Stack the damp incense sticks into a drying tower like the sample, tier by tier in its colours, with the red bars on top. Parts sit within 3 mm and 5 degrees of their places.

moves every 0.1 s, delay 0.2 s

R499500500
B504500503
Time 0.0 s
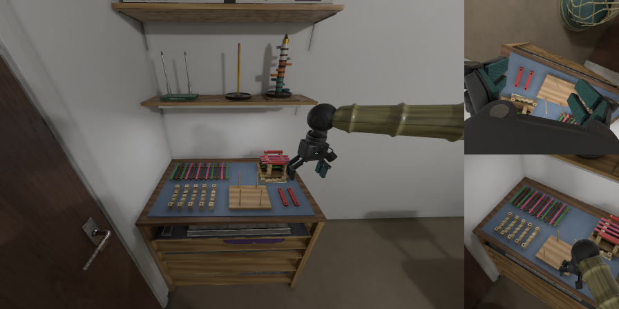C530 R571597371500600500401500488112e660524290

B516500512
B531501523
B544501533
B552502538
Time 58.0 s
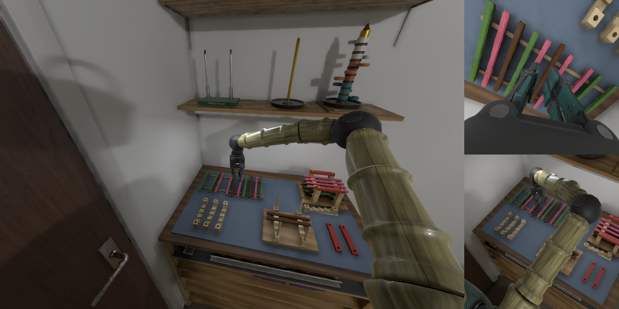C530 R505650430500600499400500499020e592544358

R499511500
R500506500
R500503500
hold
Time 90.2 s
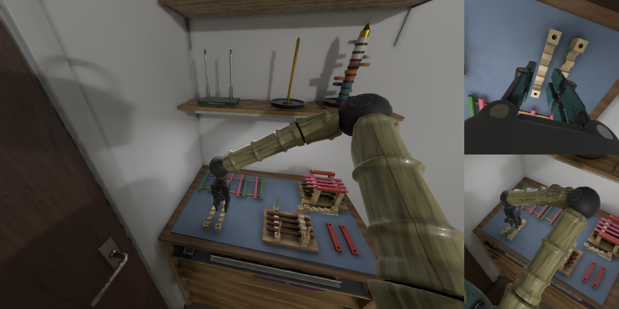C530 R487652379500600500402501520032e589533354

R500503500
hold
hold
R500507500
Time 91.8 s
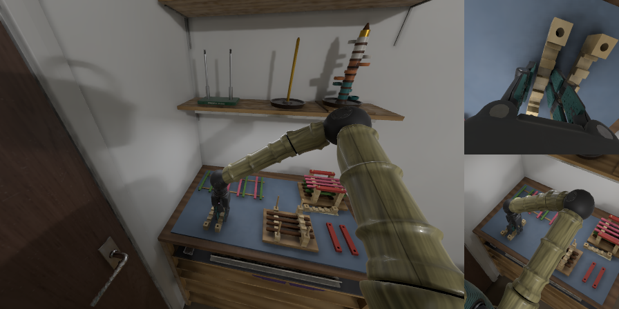C530 R486668379500600500402500521032e584541359

hold
hold
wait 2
R500490500
R503480499
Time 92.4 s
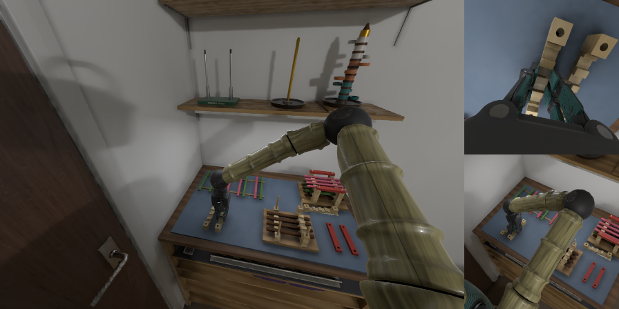C530 R486668379500600500402500521022e584541359

R516471496e522483488
R531468492e537482482
R540467492e546481477
R543471491e547484475
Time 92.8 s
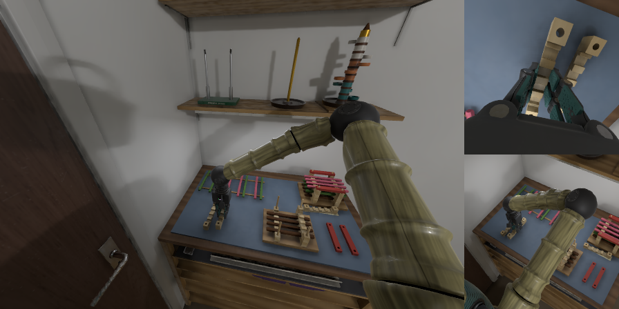C530 R490661379500600500402500521022e589537356

R544473490e547487473
R544474490499499499500e546489471
R545474490e546491469
R546475490e547494467
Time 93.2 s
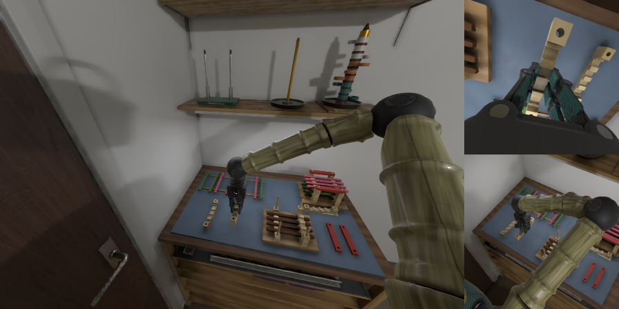C530 R507648376499600500402499521022e609530345

R546477490e546498466
R546478490e545499463
R546478490e545501461
R546479490e542505461
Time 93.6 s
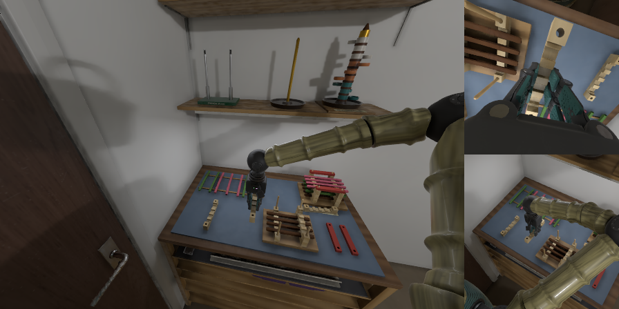C530 R527637372499600500402499520022e629528331

R542483491500499499500e537508464
R535489493e529509471
R521499496
R509507498
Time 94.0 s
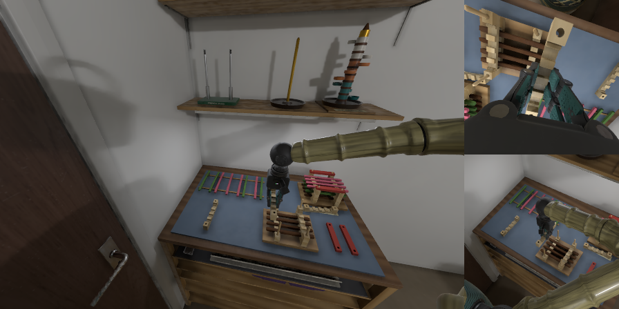C530 R546628368499600500402499520022e647530315

R502509500
R500506500
R500503500
hold
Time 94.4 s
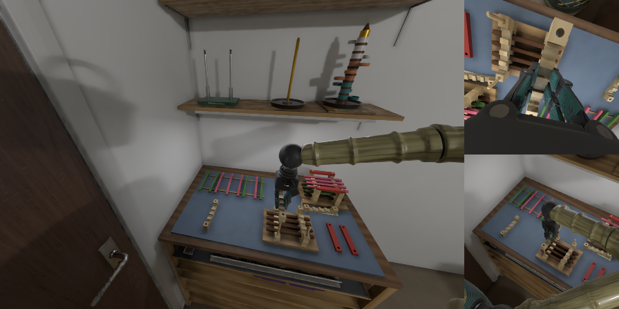C530 R552630367500600500402500520022e652532311

hold
hold
hold
R499503500
R498507501
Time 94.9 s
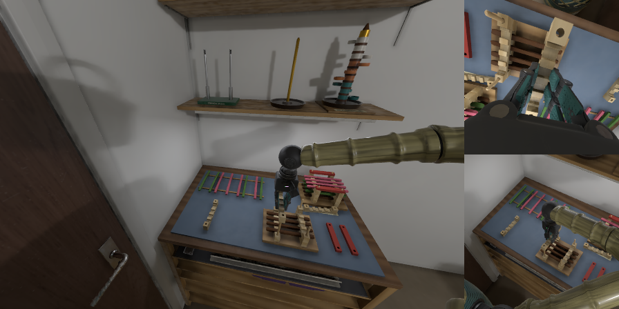C530 R553631367500600500402500520022e652533311

R498509501
R499511500
R500520500e500510507
R500530500
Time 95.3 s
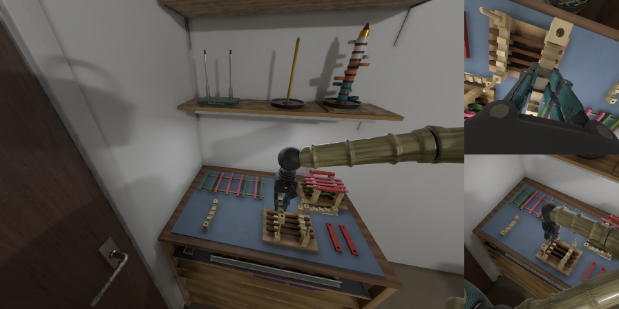C530 R552633367500600500402500520022e651533312

R500535500
R499535500
R499528499e497512510
R500519500
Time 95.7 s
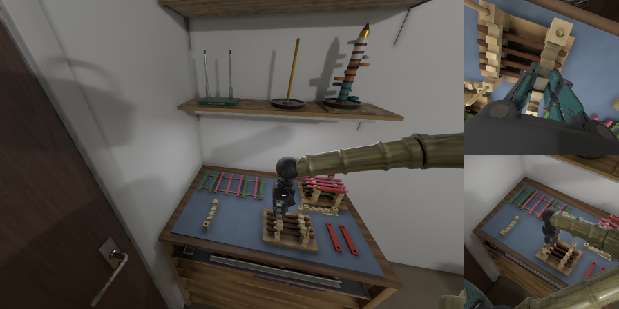C530 R552645367500600500402500520022e649537317

R500512500
R500507499
R499503499
hold
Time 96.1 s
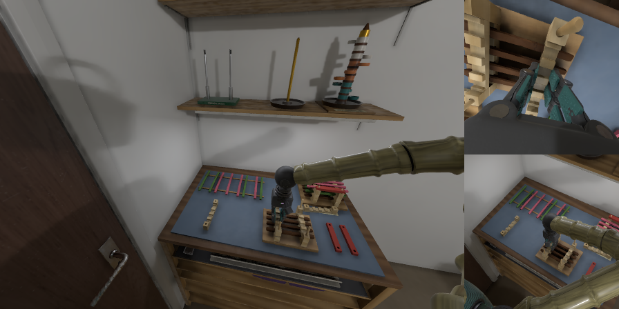C530 R552655368500600500402500520022e648540320

hold
hold
R500500500500500500510
R500500500500500500507
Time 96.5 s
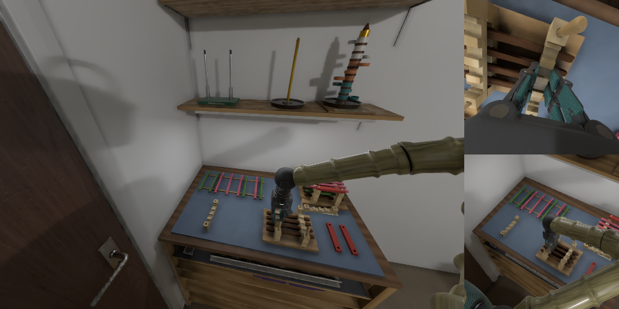C530 R552656367500600500402500520022e648541321

hold
hold
R499499500
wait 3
R500490500
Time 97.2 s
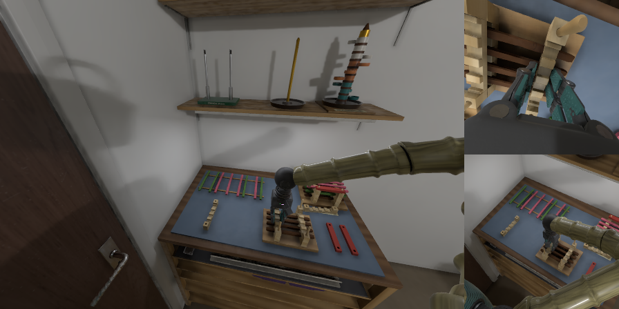C530 R552655367500600500402500520029e648541321

R499479500
R498464500e505489488
R494456503500500500494e502486489
R480467515e484483508
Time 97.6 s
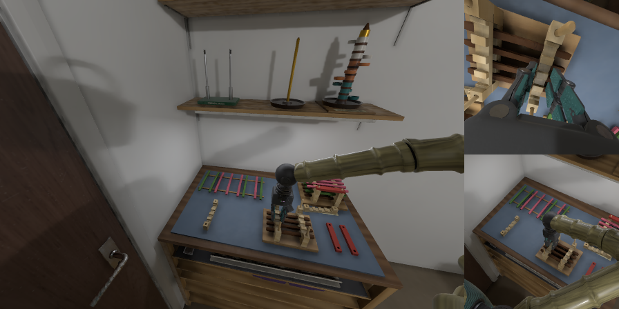C530 R552649367500600500402500520029e648539319

R465484527e465483529
R456496535e456488538
R456499535e455492537
R457500533e456496535
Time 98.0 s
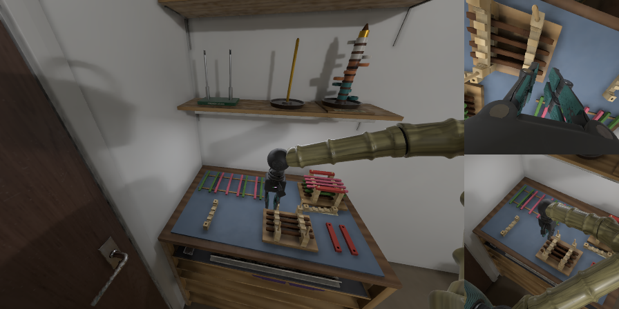C530 R542638375500600500402500520023e642532322

R457501534e456499533
R457504535e456502531
R456504535e455504529
R457504534e456506527
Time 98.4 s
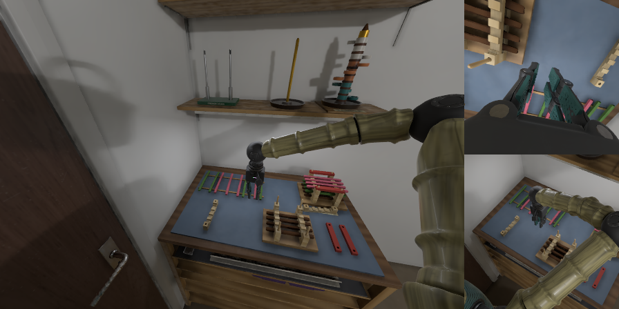C530 R523638390500600500402500520023e623530337

R458504534e456509525
R457505535e455511524
R457506534e455512522
R457506534e454514521
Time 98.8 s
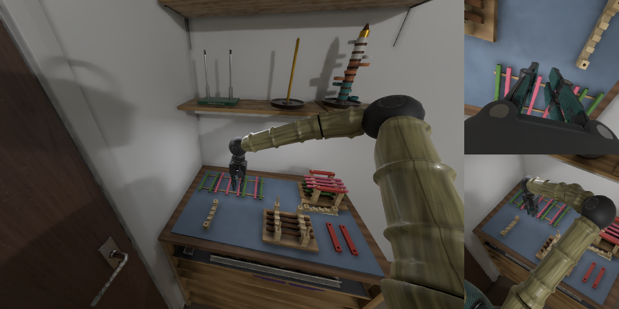C530 R504640404500600499402500520023e603532349

R458506534e454516519
R458508534501499500500e454518517
R457508535e452521516
R457509535e451522514
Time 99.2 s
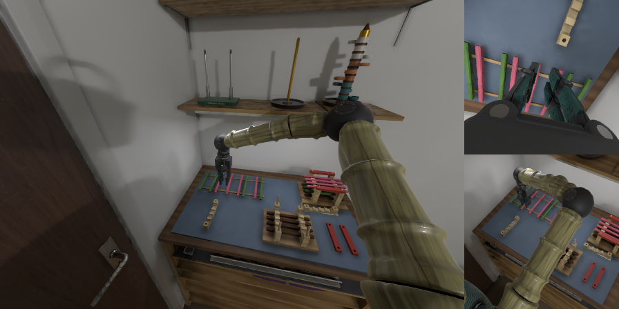C530 R486643419500600499402500519023e583538358

R458510534e449524512
R458511534e449527509
R460513533e449530507
R466514529
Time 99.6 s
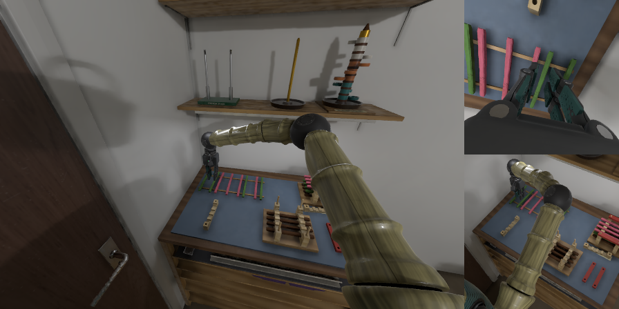C530 R467647433500600499402500519023e561548364

R473515522
R485515513
R495514506
R501511502
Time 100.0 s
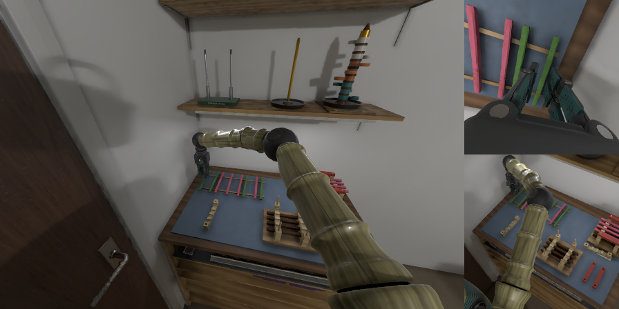C530 R453653443500600499402500519023e541560366

R501508500
hold
hold
hold
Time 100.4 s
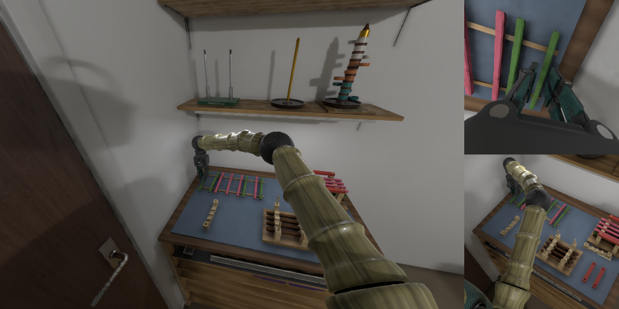C530 R453657444500600500402500519023e538564366

R500500500
R500501501
R498504505
R497508510
R498513512
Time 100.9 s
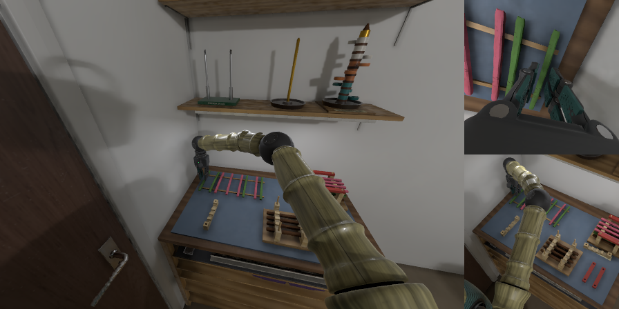C530 R453658445500600500402500519023e538564366

R501517511e493520501
R502516507
R501512503
R499507500
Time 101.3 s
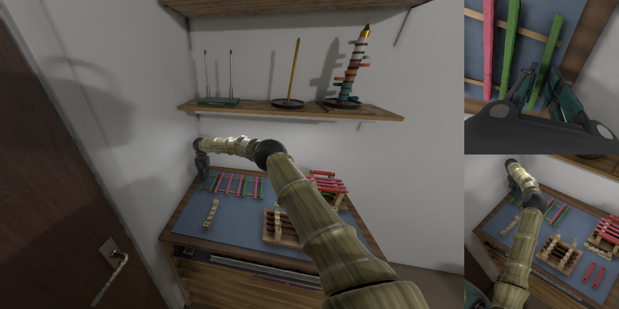C530 R453664449500600500402500519023e534571366

R499505499
hold
hold
R500499500500500500489
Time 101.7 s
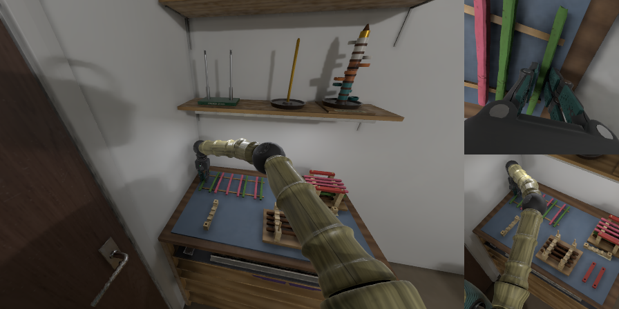C530 R453667450500600500402500519023e533574366

hold
hold
hold
hold
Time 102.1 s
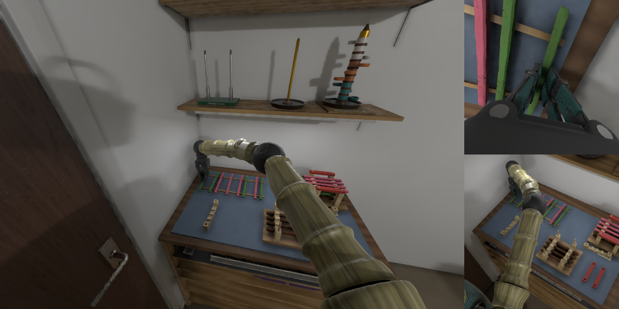C530 R453667450500600500402500519013e533574366

hold
R502491499
R505480496500499500500
R514468490500495500500
R523463484500491500500e539466500
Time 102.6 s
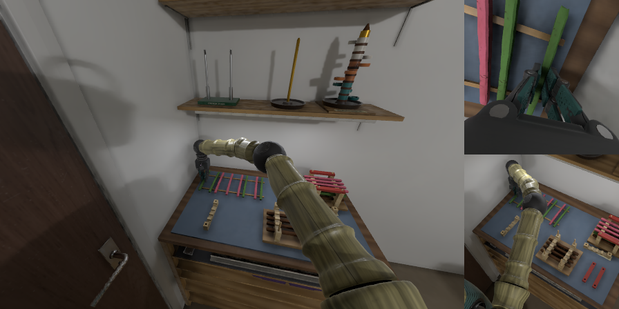C530 R453665449500600500402500519013e534573366

R532464480500487500500e547465499
R536469476499485500500e552468496
R539473474499483500500e553470494
R540476473499483500500e552475492
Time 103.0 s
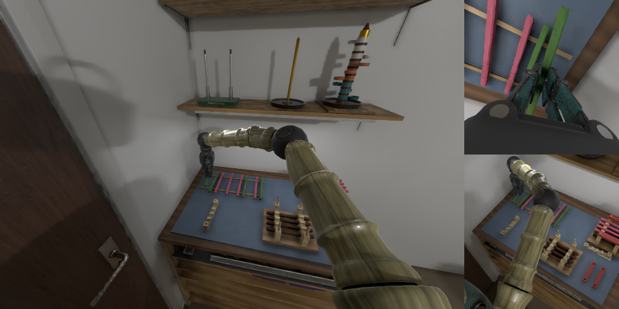C530 R464650442500600501400500503013e548558366

R541479472499483500500e552478490
R541481472499483500500e551482488
R542484472499483500500e550485486
R542485472498483500500e549487484
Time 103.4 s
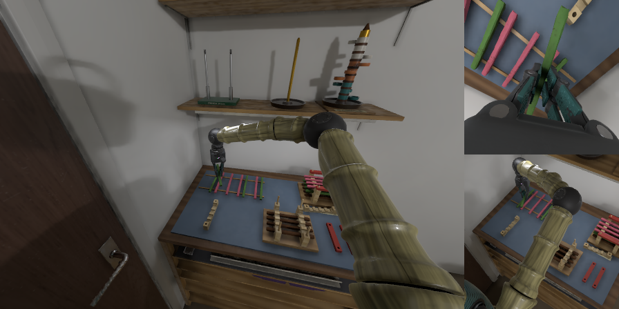C530 R481640431500600501402500479013e572547363

R543486471499483499500e549490483
R543487471499483499500
R543488471499483500500
R544489471499483500500e548495477
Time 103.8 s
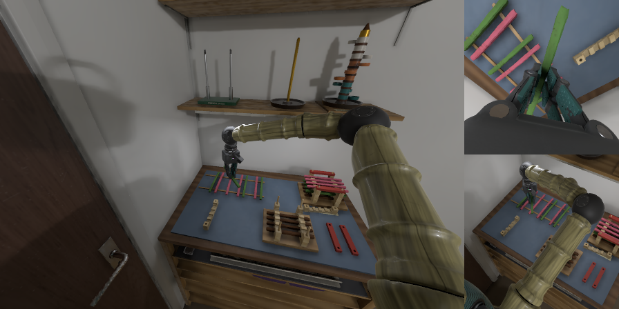C530 R499634419500600501411500455013e594540356

R544489470499483499500e548498475
R544490470499483499500e547501474
R543492471499483500500
R543493471499483500500
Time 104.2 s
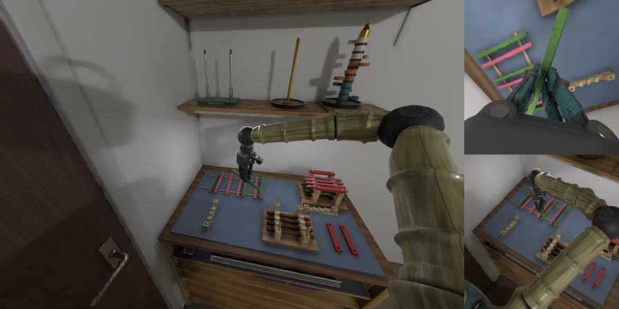C530 R518629407500600501425501434013e614538346

R544493470499483499500e544505468
R544494470499483499500e543509467
R544495471499483499500e543511465
R544497471499483499500e541513464
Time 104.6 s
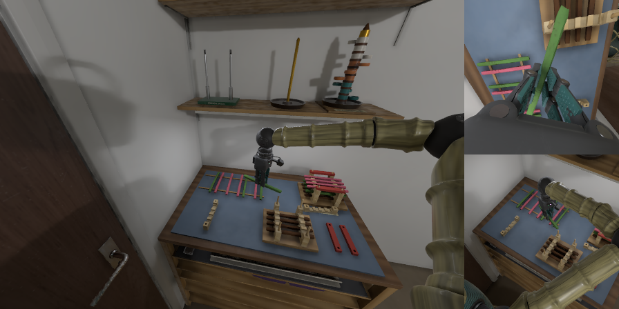C530 R537626395500600501444501417013e634539333

R544498470499483500500e540515461
R543501471499483500500e539519460
R538504475499485499500
R530508480499488499500
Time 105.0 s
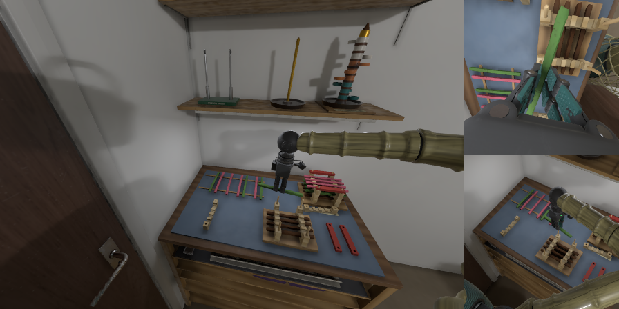C530 R556624383499600501466500406013e653544317

R517511488499493499500
R507513495
R501510499
R499507500
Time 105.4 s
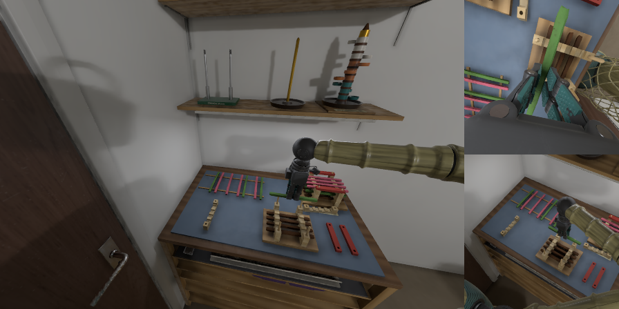C530 R567628376500600500480500402013e663551305

hold
hold
hold
hold
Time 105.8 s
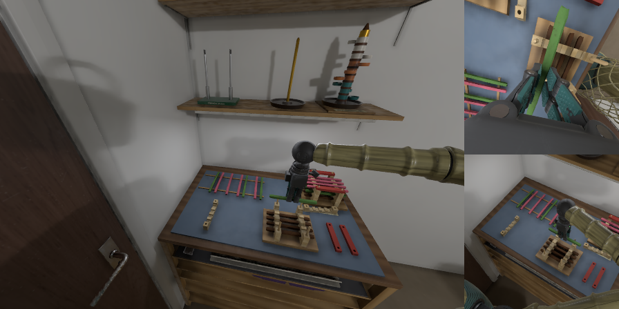C530 R567631375500600500480500402013e663552306

hold
R500507501500499500500
R500516501
R499528501e500510505
R499534500e499512507
R500533500e499510506
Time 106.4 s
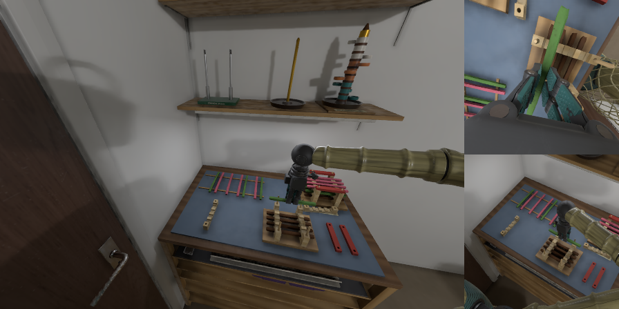C530 R567635376500600500481500402013e663553306

R500526500e499508505
R499518499
R499512499
R499508500
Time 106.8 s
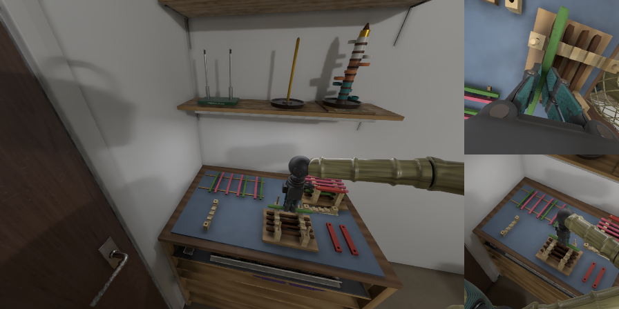C530 R567649376500600499481499402013e662557309

R500505500
hold
hold
hold
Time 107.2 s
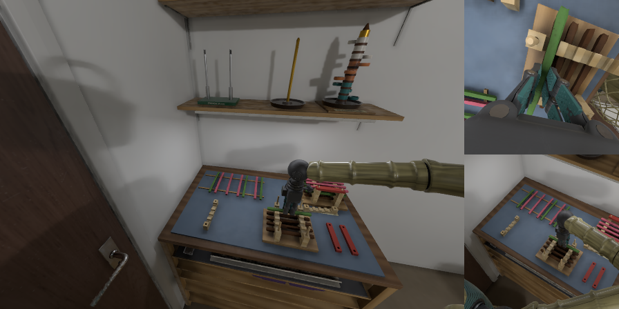C530 R567652376500600500481500402013e662558310

R499500500500500500504
hold
hold
hold
hold
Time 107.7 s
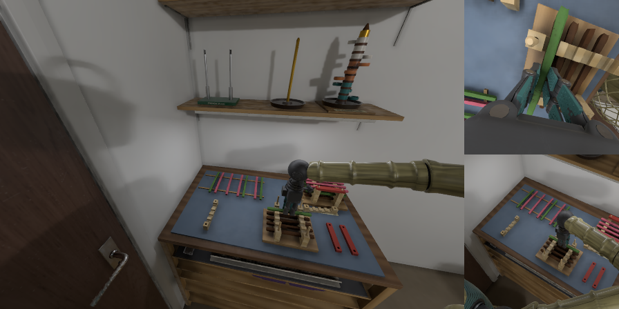C530 R567652376500600500481500402018e662558310

hold
R499490499
R499478499500501500500
R500463499500505500500
R498454500500510500505e502488492
R487456508500515500500e492484505
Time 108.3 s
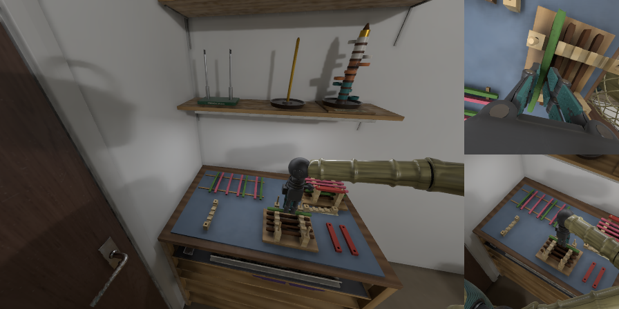C530 R567648376500600500480500402017e662557309

R474466517500517500500e480478520
R462480526500518499500e468476534
R456491530500518499500e461479541
R454499530500518500500e458482541
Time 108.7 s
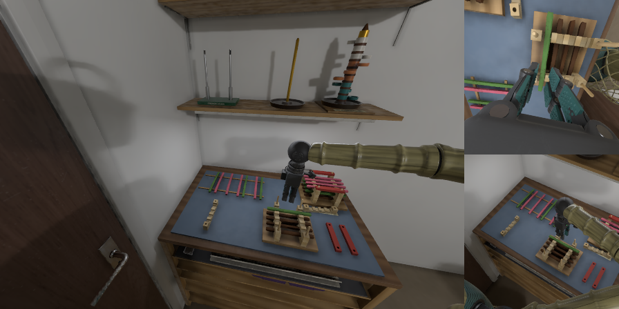C530 R562630379499600500461500408022e659550311

R454502530500519501500e457487539
R455503531501519500500e457491537
R454505532501518500500
R454507532501518500500
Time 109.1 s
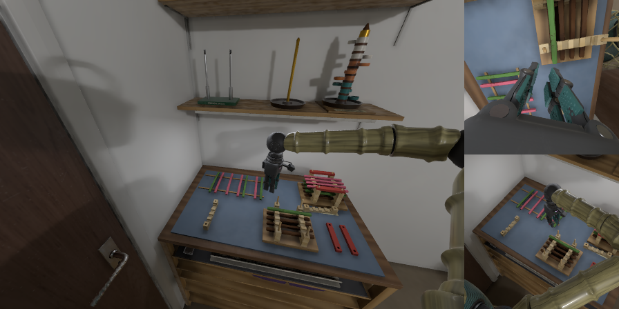C530 R543629392500600499438500422022e641541328

R454508531501519501500e454498531
R455508531501519501500e455502529
R456509531501518500500e453502527
R455510531501518500500e451504526
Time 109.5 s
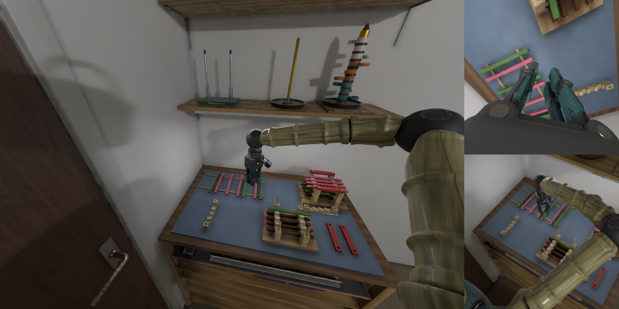C530 R523631405500600499419500442022e621539343

R454512531501518500500e451507524
R456513530501518501500e451509522
R456514530501518501500e450511520
R457515531501519500500e449514518
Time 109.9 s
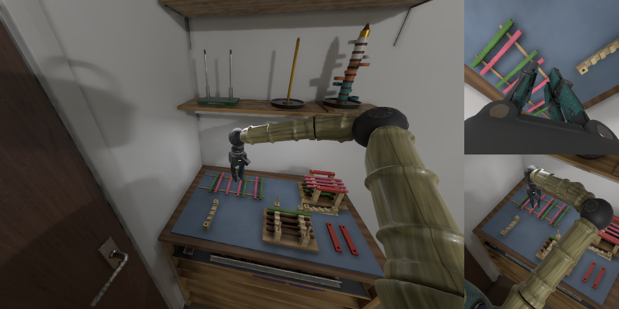C530 R504636418501600499406500466022e600541354

R457517531501519500500e448516516
R457519530501518500500e448519514
R460521528502518500500e448522513
R468524523502516500500
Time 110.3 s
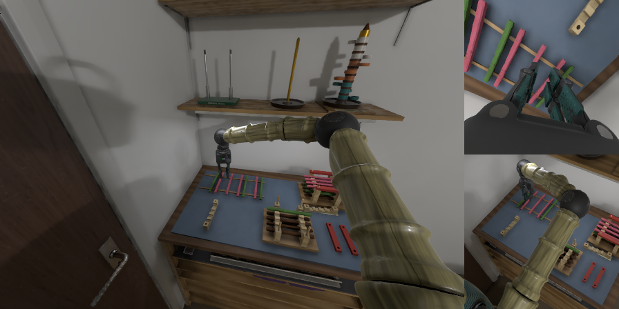C530 R485642431500600499400500493022e577547362

R477525517501513500500
R488521509501507500500
R496517503
R501511501501501501500
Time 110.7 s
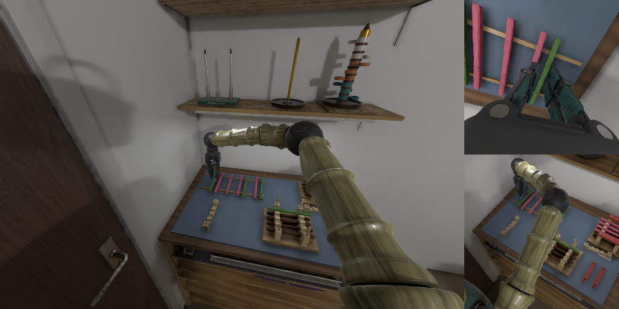C530 R470651440500600499401501516022e558556366

R501507500
R501504500
hold
hold
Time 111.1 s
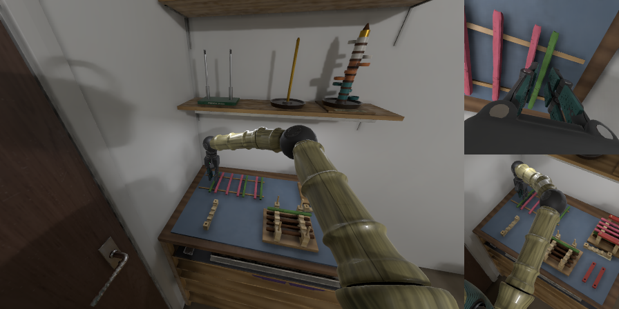C530 R469657441500600500402500519022e555558366

hold
R500503505
R499508511500501500500e493512502
R500514513e492517503
